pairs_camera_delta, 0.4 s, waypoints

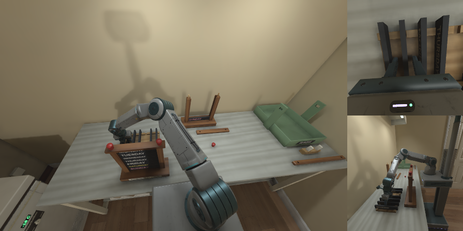R -353 190 884, -2 55 83, 99 -8 8, 37. Base. Camera 799, 0 -71 -71

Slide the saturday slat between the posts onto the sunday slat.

position x=+0 y=+3 z=+4 rotation rx=+0.1 ry=-0.1 rz=+0.0 | base forward=+0 left=+0 turn_left=+0.0
